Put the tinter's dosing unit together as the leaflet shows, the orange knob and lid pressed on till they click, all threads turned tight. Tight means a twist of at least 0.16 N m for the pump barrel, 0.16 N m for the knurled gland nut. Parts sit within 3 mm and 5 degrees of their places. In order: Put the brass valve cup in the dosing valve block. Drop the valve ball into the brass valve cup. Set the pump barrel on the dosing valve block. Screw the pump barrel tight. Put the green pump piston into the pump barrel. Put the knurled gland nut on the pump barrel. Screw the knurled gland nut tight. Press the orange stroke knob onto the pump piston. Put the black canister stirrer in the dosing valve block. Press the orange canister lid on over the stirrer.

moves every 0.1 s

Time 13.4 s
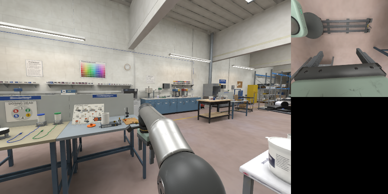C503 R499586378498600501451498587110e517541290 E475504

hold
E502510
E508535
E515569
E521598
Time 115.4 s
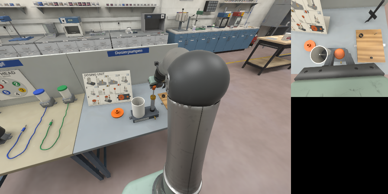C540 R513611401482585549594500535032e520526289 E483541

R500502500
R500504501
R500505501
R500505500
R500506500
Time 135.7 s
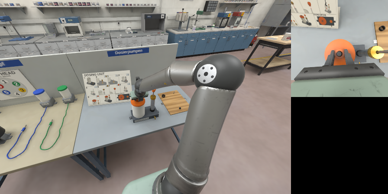C540 R484633393484586549595500532030e542533305 E483541

R500507500
R500509501
R500510501
R500511501
R500510501499500500500
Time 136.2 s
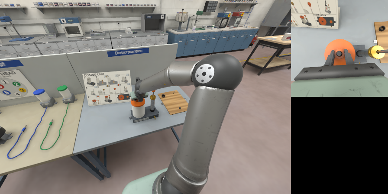C540 R484633393483585550595500532030e541533306 E483541

R500507501
R500503500
R500500500
R500498500
hold
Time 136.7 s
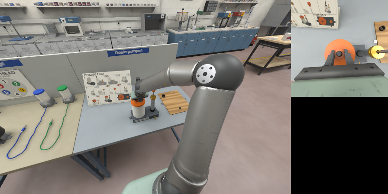C540 R485633393483585549595500532030e542533305 E483541

hold
R500499500
R500500500500500500521
hold
hold
hold
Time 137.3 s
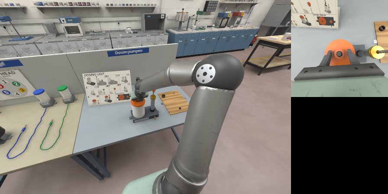C540 R484633393483586549595500532051e541533305 E483541

R500501500
hold
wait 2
R501488495
R503475490
R503463484
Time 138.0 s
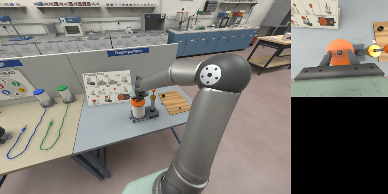C540 R485628391483586549595500532051e542531301 E483541

R500457480e506489463
R496457476e512493468
R494461475499500500538e520498477
R495470480e519501486
R496479487e513501491
